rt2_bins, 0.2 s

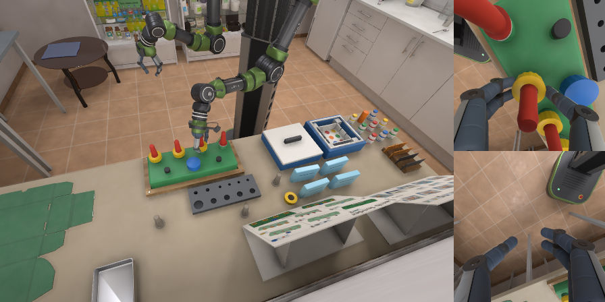R 396 -391 212, 0 0 -100, -37 93 0, 37, tips 0 -28 146, 12 27 147, -12 26 147. L 597 45 102, -1 0 -100, 96 29 -1, 43, tips 0 31 145, 12 -30 146, -12 -29 146. Base. Camera 1076 426 814, -56 -29 -78, -51 86 4

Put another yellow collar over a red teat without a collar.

0 128 128 128 128 128 128 179 128 128 128 128 128 128 128 128 128 128 128 128 128 128 79 198 128 134 130 128 123 129 128 122 130 128 128 128
